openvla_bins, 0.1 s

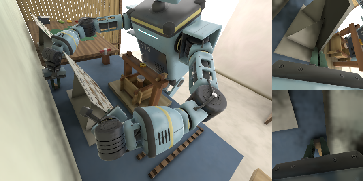R -508 -24 788, -25 81 54, -72 22 -66, 19. L -111 92 503, -24 -13 96, 75 -65 10, 3. Base. Camera 567, 11 -75 -65

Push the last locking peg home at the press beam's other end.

130 117 118 128 128 128 0 128 128 128 128 128 128 1 128 128 128
